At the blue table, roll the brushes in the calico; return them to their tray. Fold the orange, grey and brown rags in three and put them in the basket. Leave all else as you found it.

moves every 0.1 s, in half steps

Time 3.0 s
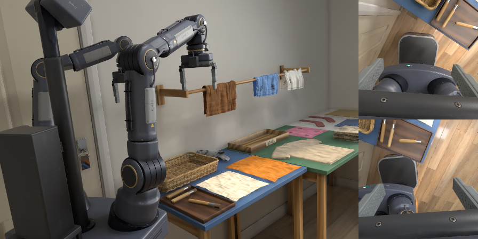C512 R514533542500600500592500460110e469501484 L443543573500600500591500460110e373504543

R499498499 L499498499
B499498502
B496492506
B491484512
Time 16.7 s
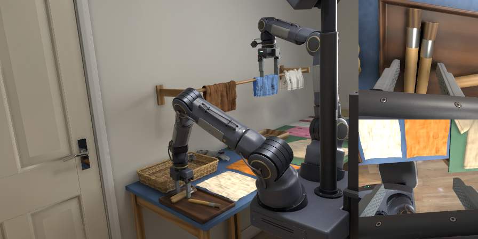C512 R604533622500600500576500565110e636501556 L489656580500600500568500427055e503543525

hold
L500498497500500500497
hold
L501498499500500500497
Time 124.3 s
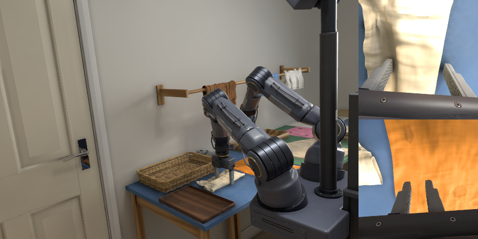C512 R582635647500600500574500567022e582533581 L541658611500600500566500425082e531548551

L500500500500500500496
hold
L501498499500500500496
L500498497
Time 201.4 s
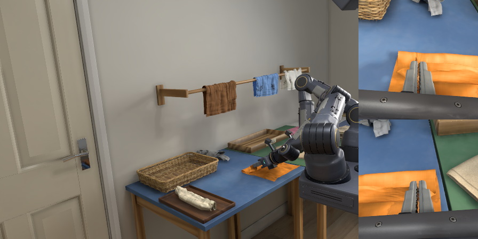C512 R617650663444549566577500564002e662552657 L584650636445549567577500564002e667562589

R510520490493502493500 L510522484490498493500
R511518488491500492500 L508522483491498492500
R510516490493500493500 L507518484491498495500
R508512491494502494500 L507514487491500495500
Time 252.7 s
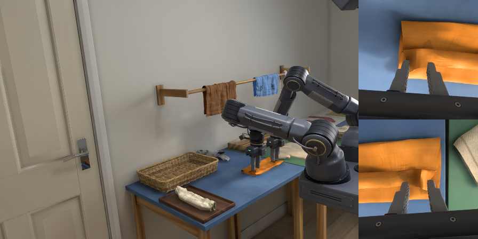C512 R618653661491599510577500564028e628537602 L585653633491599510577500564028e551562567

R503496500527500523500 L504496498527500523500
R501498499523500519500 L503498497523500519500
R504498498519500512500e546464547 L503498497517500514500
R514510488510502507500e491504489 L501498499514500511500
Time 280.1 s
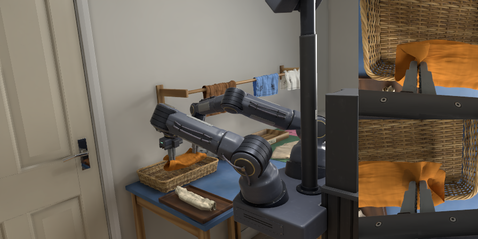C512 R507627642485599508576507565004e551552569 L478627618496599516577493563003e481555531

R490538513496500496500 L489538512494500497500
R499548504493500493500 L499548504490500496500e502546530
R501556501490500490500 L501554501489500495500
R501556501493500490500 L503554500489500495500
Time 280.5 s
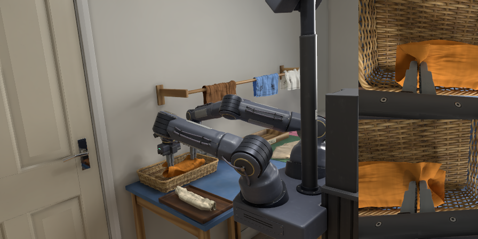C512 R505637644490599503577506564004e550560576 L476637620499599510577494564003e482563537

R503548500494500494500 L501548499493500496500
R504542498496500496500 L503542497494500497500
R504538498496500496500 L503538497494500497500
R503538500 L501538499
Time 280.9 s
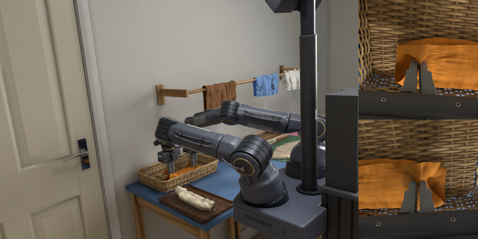C512 R505647644495600499577505564004e549566581 L476646620502600505577495564003e483570541

R503532500497500497500 L501534499497500497500
R504526498e496530510 L501524499
R504520498499500499500 L503518497497500500500
L501510499
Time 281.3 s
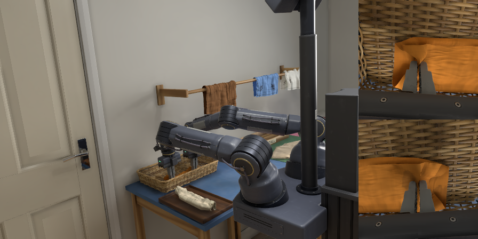C512 R505653644496600497577504564004e548571582 L476652620503600503577495564003e483573542

R503502500 L501502499
hold
hold
R503502500501500499500 L501502499
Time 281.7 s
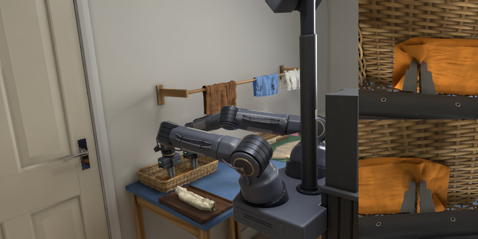C512 R505653644496600497577504564004e548571582 L476653620503600503577496564003e483574543

R501506501503500497500 L500506500499500501500
R501508501 L500510500497500503500
R501510501503500497500 L500510500497500503500
R503510503 L500508500497500503500
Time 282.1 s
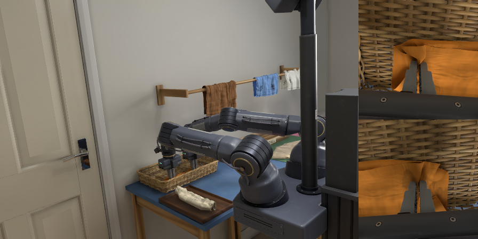C512 R505655644498600499577502564004e548573582 L476655620502600501577498564003e484575544

R501510501503500497500 L497506500
hold
R503502500 L500502497500500503500
hold
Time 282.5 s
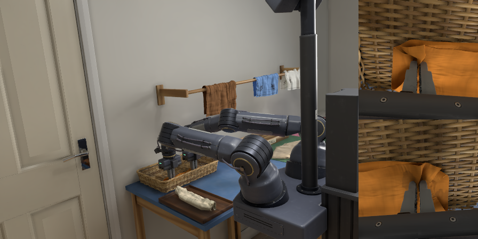C512 R505656645499600500577500564004e548574582 L476655620501600501577499564004e485575545

hold
R504502501500498500538 L498502496499500501539
R506502503 L497502494
R509502505501500499500 L493500493
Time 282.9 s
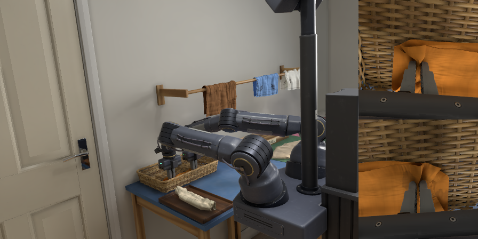C512 R505656645499600500577501564004e548574583 L475656620500600500577500564015e485575545

R511502505 L491500492
R511500505 L494498492
R513500507 L494498492
R513500507 L493496490
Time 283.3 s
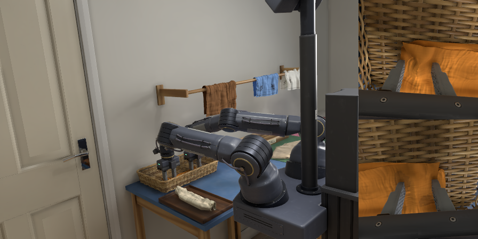C512 R507656647500600500577500564042e548574583 L473656618500600500577500564042e484575543

R513498507 L491496492
R511498505 L494496492
R509494505 L496496493
R506488503 L497488494e497504500
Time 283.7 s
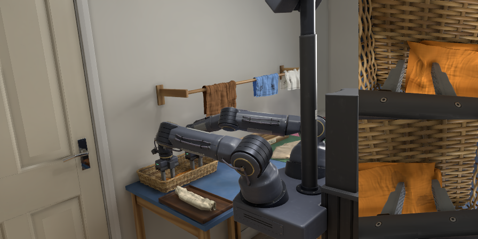C512 R509655648500600500577500564042e549573584 L472655617500600500577500564043e483574542

R504478498 L500480497e499500499
R503466494 L504468496e499490499
R503456494 L507458496
R506458494 L508456497
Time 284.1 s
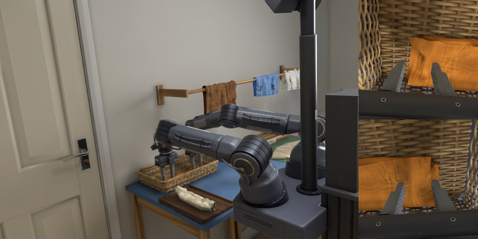C512 R509649647500600500577500564042e549569582 L472649616500600500577500564043e482571540

R506464494 L508464497
R503480497 L506478497
R501492499
hold
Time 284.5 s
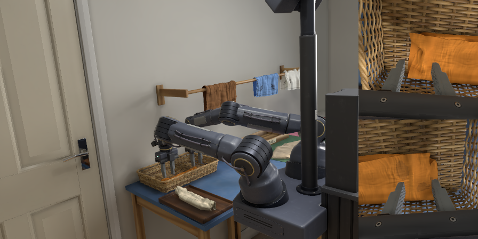C512 R510645647500600500577500564042e549566582 L473645616500600500577500564043e482568540

hold
hold
hold
L503498500
R504498498
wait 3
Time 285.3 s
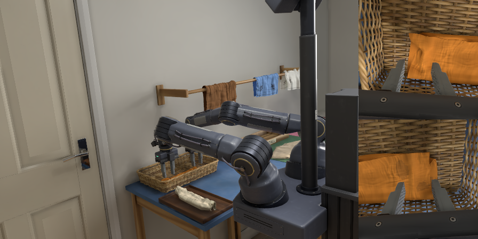C512 R510645647500600500577500564042e549566581 L473645616500600500577500564043e482568540

R508470491506500506500 L513470495506500506500
R515444484512500511500e497452445 L522444491512500511500
R522442474517500514500e500442425 L532442481517500514500
R530466471519500515500e503448422 L538464472519500515500e489450448
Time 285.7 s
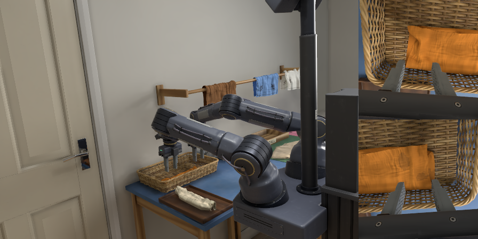C512 R513636643492599509577500564042e549557571 L477636613492599509577500564043e481559534

R546482464520500517500e511446416 L550482459520500517500
R560488458523500516500e519442413 L562488446522500518500
R570490453524500518500e528440419 L569490433522500518500
R571492455522500518500e533442434 L569492433522500518500
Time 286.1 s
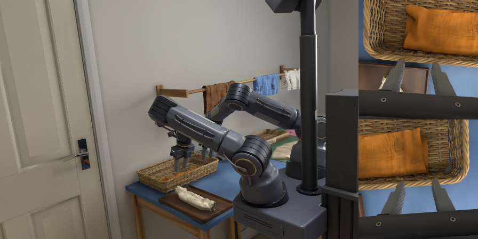C512 R525634635479594525577500564042e554545554 L490634602479595524577500564043e481546521

R564496462517500514500 L561496442519500515500
R550496471513502510500 L550498456513500510500
R531500482509502505500 L529498475507500504500
L513498490
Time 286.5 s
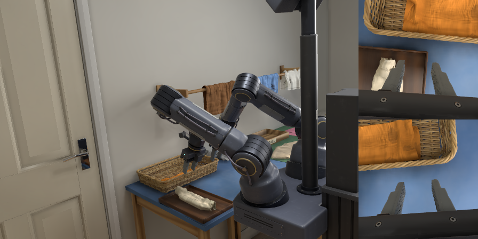C512 R533633630473590533577500564042e560536546 L498633595473591533577500564043e485537517

hold
hold
R503498500 B500499500
B498493500
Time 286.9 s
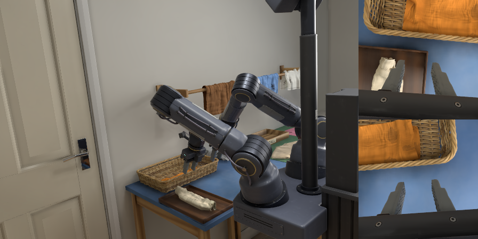C512 R533633630473591533577499564042e560536546 L498633595473591532577500564043e485537516

B494482500
B490468500
B487455500
B484445501
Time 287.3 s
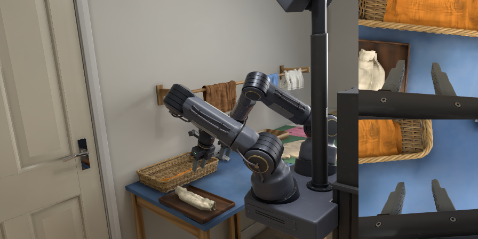C512 R548633636473591533577499564042e571536551 L512633601473591532577500564043e496537521

B482442501
B481439500
B482441500
B483444500
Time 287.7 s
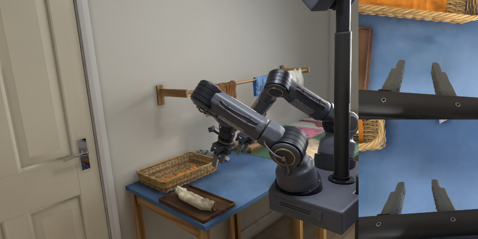C512 R571633646473591533577500564042e595536561 L536633610473591532577500564043e520537531

B486452500
B489462500
B492475500
B496488500
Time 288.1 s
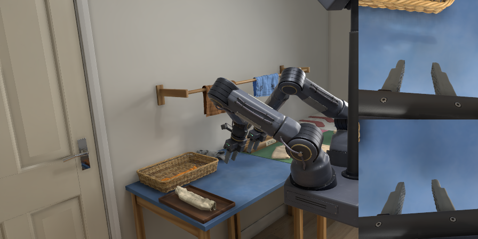C512 R585634652473591533577500564042e611536568 L550633616473591532577500564043e536538538

hold
hold
hold
hold
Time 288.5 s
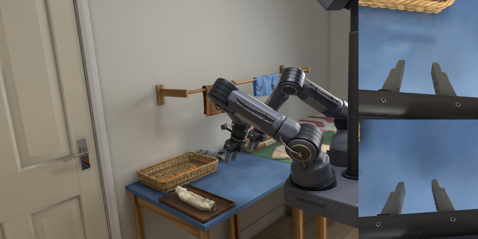C512 R584633651473591533577499564042e611536568 L549633616473591532577500564043e536538538

hold
hold
hold
R486508523499498499514
R468518547497494497500
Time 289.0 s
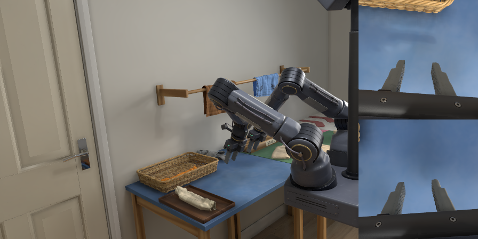C512 R584634653473591533577499564042e610537570 L549633616473591532577500564043e536537538

R455526567496492496500e466548564
R451528575497492494500e466558570
R447530579497492494500e471564577
R445532580496490496500e476568585
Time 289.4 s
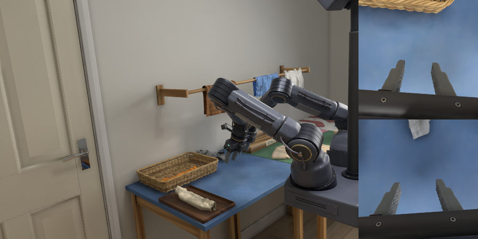C512 R573640668476593528573498568056e604548584 L549633616473591532577500564043e537538538

R448534578496490496500e484570587
R451534572496490496500e491570585
R457536562493492496500e499570579
R464538552493492496500
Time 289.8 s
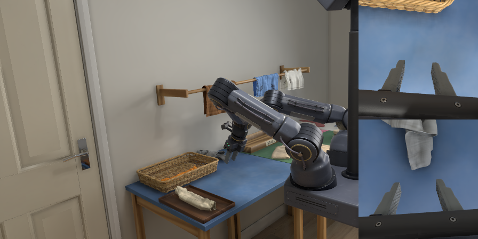C512 R562648683478595523568498573056e601562601 L549633616473591532577500564043e537537538

R473540540493492496500
R478536529494494494500
R488520516497496497500
hold
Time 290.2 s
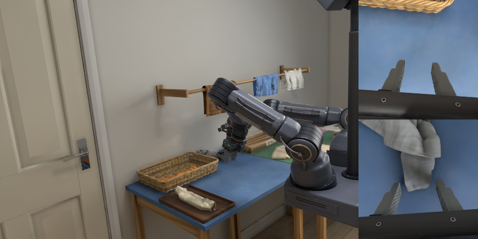C512 R557655689481597518565499576056e603573613 L549633616473591532577500564043e537537538

hold
hold
R501502499
R500506500
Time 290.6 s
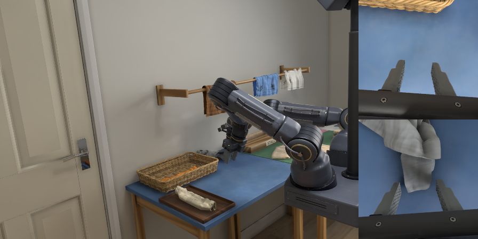C512 R557655689480596518564499576056e603573613 L549633616473591532577500564043e537537538

R501510501
R501510501
R503508500
R501506499
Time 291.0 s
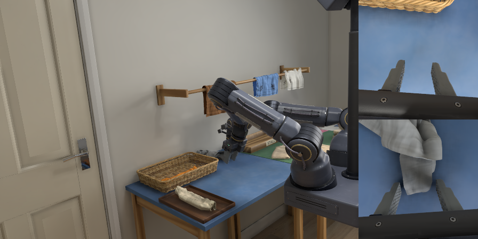C512 R557657690480596518564499576056e603575613 L549633616473591532577500564043e537537538

hold
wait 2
R503498500500500500497
R503498500500500500497
hold
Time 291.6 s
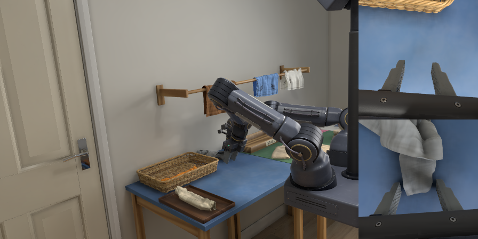C512 R557658690480596518565499576056e603575614 L549633616473591532577500564043e537537538

hold
R501498499500500500497
hold
R503498500500500500497
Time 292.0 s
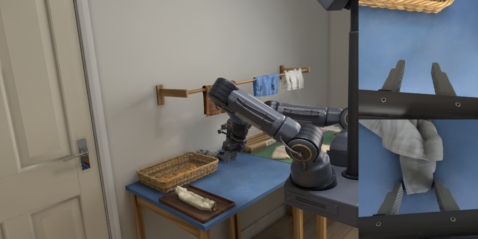C512 R557658690480596518565499576050e603575614 L549633616473591532577500564043e537537538

R503498500
R501498499500500500497
R501498499
R501498499500500500497
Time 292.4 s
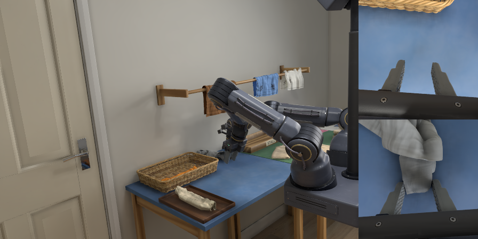C512 R557658690481596518565499576044e603575614 L549633616473591532577500564043e537537538

hold
R503498500500500500497
hold
R501498499500500500497
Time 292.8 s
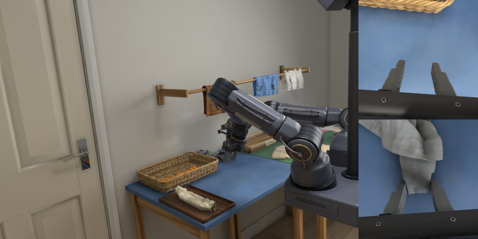C512 R557658690481597518565499576038e603575614 L549633616473591532577500564043e537537538

hold
R501498499501500501497
hold
R501498499499500501497
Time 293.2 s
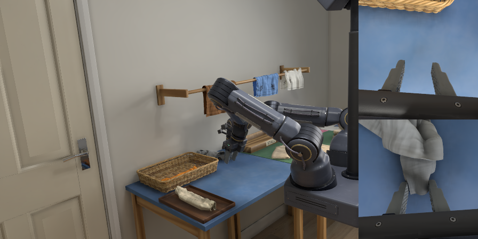C512 R557658690480596518565499576032e603575613 L549633616473591532577500564043e537537538

hold
R503498500500500500497
hold
R501498499500500500497
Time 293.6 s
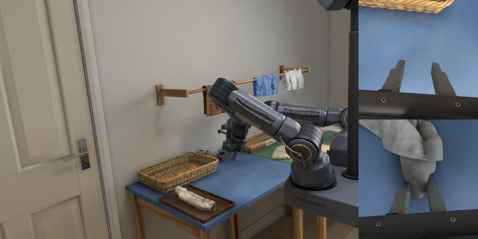C512 R557658690480596518565499576026e603575614 L549633616473591532577500564043e537537538

hold
R503500500500500500497
hold
R501498499500500500497
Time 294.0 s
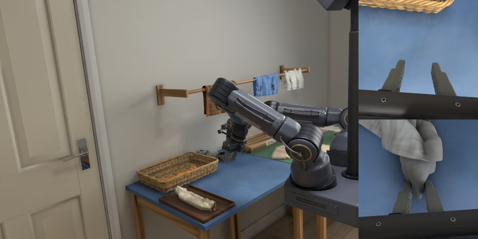C512 R557658690480596517565499576020e604575614 L549633616473591532577500564043e537537538

hold
R503498497500500500497
R504498498
R503498500501500501497
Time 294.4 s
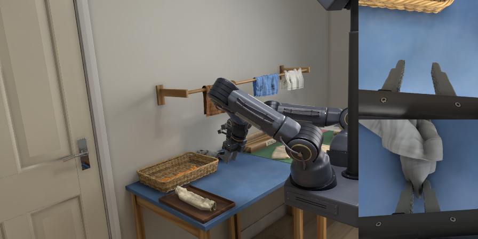C512 R557658690480597517565499576014e603575614 L549633616473591532577500564043e537537538

hold
R501498499500500500497
hold
R501498499500500500497
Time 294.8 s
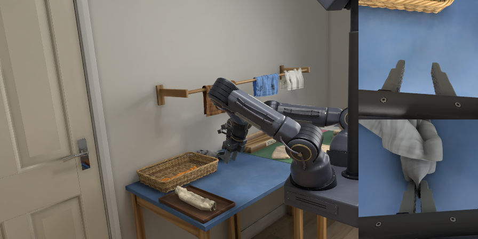C512 R557658690480596518565499576007e603575614 L549633616473591532577500564043e537537538

hold
hold
hold
hold
R503498500500500500506
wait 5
R515494481 L503494497504496493517
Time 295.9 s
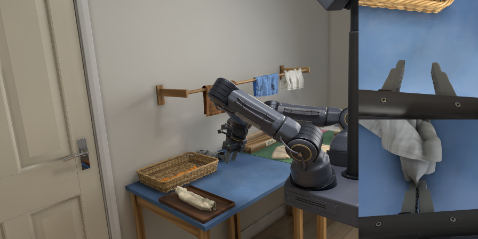C512 R557658690480596518565499576003e603575614 L549633616473591532577500564043e537537538

R529490464499502501500e488468461 L503492494510492484500
R538484448e486456442 L501488490512488479500
R543484444500504500500 L501486490512486476500
R541482445499504501500 L503486491512484473500
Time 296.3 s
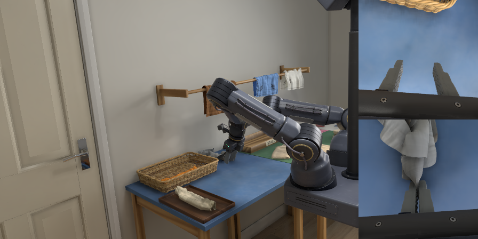C512 R564656681480596518566500575003e601566603 L550631615483591537570485569055e535537531

R541480448499504501500 L505488491512484473500
R539478451496506502500 L505488491512486473500
R533476454496508502500e503464465 L504488493511486471500
R530474457493510502500e505468469 L503490491509486470500
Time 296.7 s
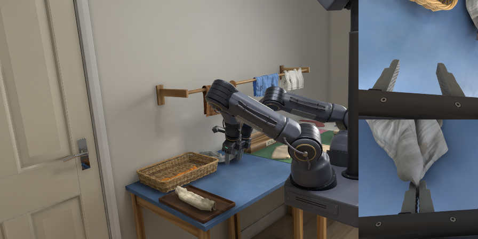C512 R571651671479596517569502572003e602556595 L550629613497590544557466574060e532538522

R530472457492512503500e508466472 L505490491511484469500
R527468460489516506500e511464477 L505490491509484467500
R526464461486518506500 L507490493508486469500
R525464463486518506500 L504490493508486469500
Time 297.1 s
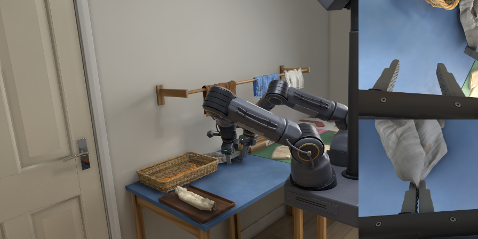C512 R577645662477597512576510564003e604548589 L551627611512586550539450577060e529543513

R523462464486520506500 L504488493506486467500
R520460467487520507500 L504488493506486467500e478550459
R519458468487520507500 L506488494505486469500e479552464
R516458471486522509500 L507488493505488469500e484548468
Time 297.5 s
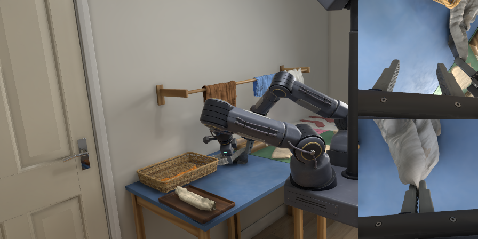C512 R581637655474596507583519552003e608540585 L551625610526579556518439577060e525552505

R514454474485522510500 L507488493502488469500e487544471
R512450476482522510500 L507488493502488469500
R512448476480524512500 L507488493502488469500
R512444476480526512500e527466492 L507488493502490469500
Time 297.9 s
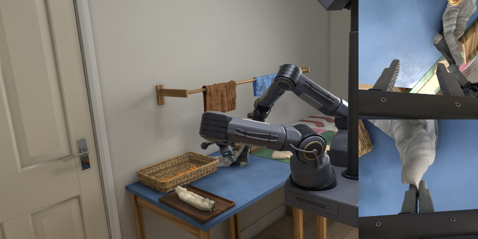C512 R583627650467595500589531534003e614532584 L552623609538571560497436577060e523560498

R511440477479526513500e530466492 L507486493501490467500
R508438477476526513500e531466496 L507486493499490469500
R508438480473526513500e533466501 L507488493499490469500
R508436480473526513500e533468501 L508488494499490469500
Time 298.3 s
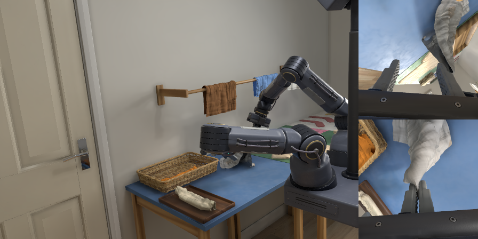C512 R585615646458590491590543511003e620525582 L553620607548560564477439576060e521569493

R508436480473526513500 L506488494498490470500
R505434483472526512500 L507488496498492470500
R504436484473524510500 L507488496499492472500
R503438486475522509500e527478501 L507490496499492472500
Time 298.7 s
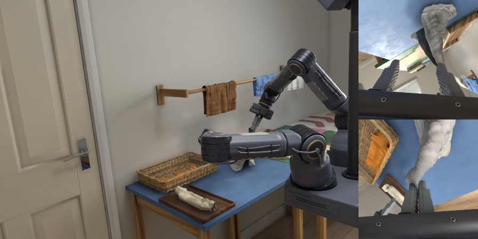C512 R585602642449584483586549485003e628518582 L554618606556550566460446574060e521576490

R503436486473520508500e527480501 L507490496497492472500
R501434487472520509500e527482504 L508490497497494472500
R501430487471522511500e531482502 L508490500498494470500
R501428487469522509500 L507488498498494470500
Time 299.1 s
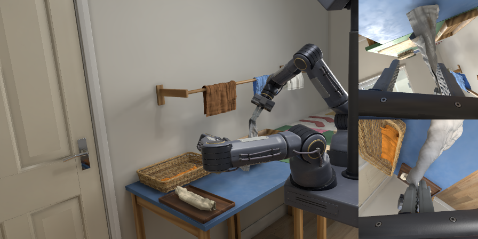C512 R585588639440576476578549462003e634514582 L555616606562538569446458573060e521583488

R500426489469522509500 L508488497497494472500
R501426490469520509500 L508490497497496472500
R501426490470520508500e527486501 L508492500497496472500
R498428490469518506500e523488500 L506492500495496473500
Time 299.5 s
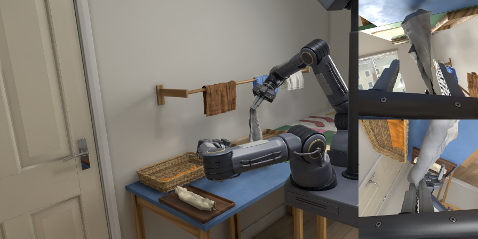C512 R585573637432567469569542441003e642510582 L556614605566527570436472571060e522589487

R498432490469516506500e523488502 L507490498495498473500
R500440492473514508500e524490504 L507490498495498476500
R501446493478512506500e521492501 L507492498497498480500
R501454493480510503500e516494501 L506494500498498484500
